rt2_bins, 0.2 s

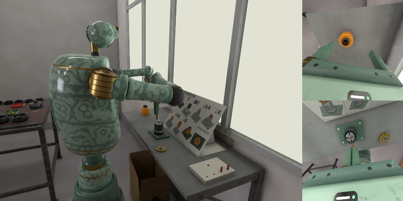R 395 30 1018, 0 -1 -100, 0 -100 1, 2. L 498 423 1019, 0 0 -100, 95 -31 0, 110. Base. Camera -45 -941 1404, 37 89 -28, 92 -38 1

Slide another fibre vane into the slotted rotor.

0 128 131 115 128 128 128 255 128 128 128 128 128 128 0 128 128 128
